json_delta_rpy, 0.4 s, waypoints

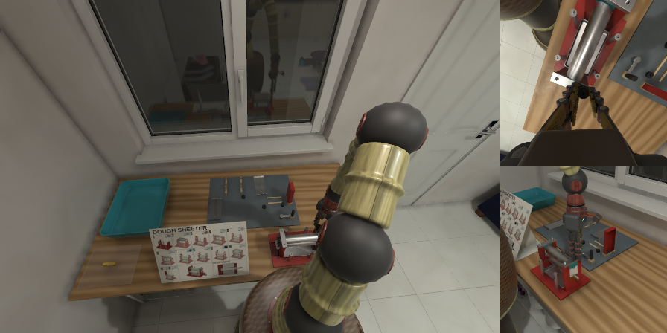R 285 -346 182, 0 0 -100, 100 9 0, 22. Base. Camera 46 149 1090, 60 -31 -74, -46 -89 0

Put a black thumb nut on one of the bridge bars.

{"arm": {"position": {"x": -1.2, "y": 1.3, "z": -0.6}, "rotation": {"roll": -0.1, "pitch": 0.6, "yaw": -52.9}, "grip": 0.00}, "base": {"forward": -0.2, "left": 0.1, "turn_left": 0.0}}
